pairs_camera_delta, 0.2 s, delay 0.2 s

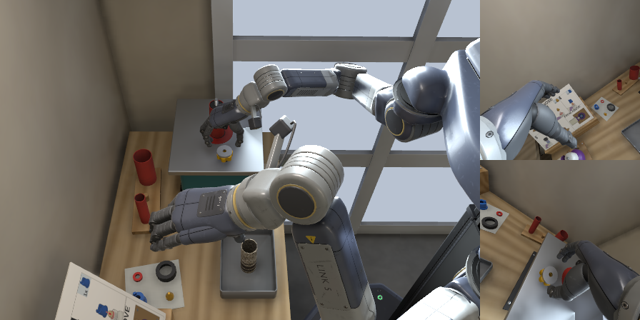R -44 -50 1236, -1 64 77, -100 -8 5, 61, tips 15 8 124, 24 85 125, 6 85 125, -10 40 66, -21 39 59. L -59 105 672, -11 53 84, 99 16 2, 96, tips 15 12 123, 21 -106 124, 4 -106 125, -13 -107 122, -28 -104 102. Base. Camera 1163, 1 -64 -77

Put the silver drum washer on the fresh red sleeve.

R: position x=+0 y=+4 z=+6 rotation rx=+0.0 ry=+0.0 rz=-0.1 grip=-10 thumb thumb_x=+0 thumb_y=+6 thumb_z=+0 index index_x=+0 index_y=-5 index_z=+0 middle middle_x=+0 middle_y=-5 middle_z=+0 ring ring_x=+0 ring_y=+0 ring_z=-1 little little_x=+0 little_y=+0 little_z=+0 | L: position x=+0 y=+0 z=+0 | base forward=+0 left=+0 turn_left=+0.0
